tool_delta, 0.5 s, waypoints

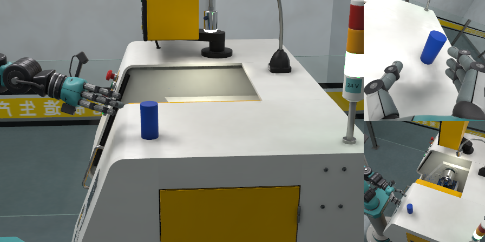R -156 451 1322, 95 26 -15, -5 -36 -93, 67, tips 0 -42 122, 19 40 123, 0 40 123, -19 40 123. Camera 1871, 0 35 94, 100 1 0

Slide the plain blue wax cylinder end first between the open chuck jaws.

R510524514490528544501t500500500i500501500m500501500r500501500
